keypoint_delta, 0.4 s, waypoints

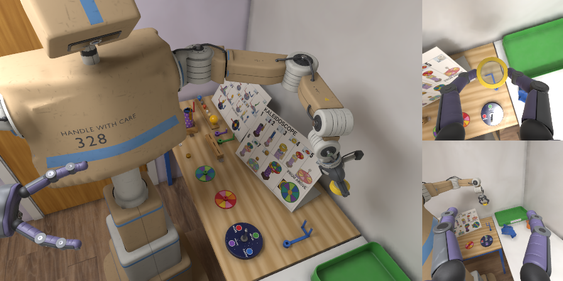R -231 437 282, 98 7 19, 17 21 -96, 126, tips 0 -74 146, 0 74 147. L 425 726 545, 50 86 6, 12 0 -99, 50, tips 0 33 145, 0 -33 146. Base. Camera 1098, 1 70 71, 100 -2 0

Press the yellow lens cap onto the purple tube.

R500500499499500501499500501 L500500500498501514502501484t500472491i500541484 B500499521
